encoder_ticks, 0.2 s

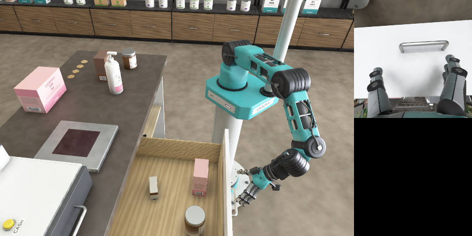R joints -69 76 65 57 43 -15, 395 414 161, 47 -48 -74, 71 71 -1, 106, tips 0 -69 119, 19 67 121, 0 67 121, -19 67 121. Camera 933 711 987, -46 -61 -65, -79 61 0
1263,2908,2790,2691,2541,1876,106,0,-69,119,19,67,121,0,67,121,-19,67,121

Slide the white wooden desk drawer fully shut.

1268,2926,2785,2677,2529,1889,106,0,-70,118,19,67,121,0,68,120,-19,68,120
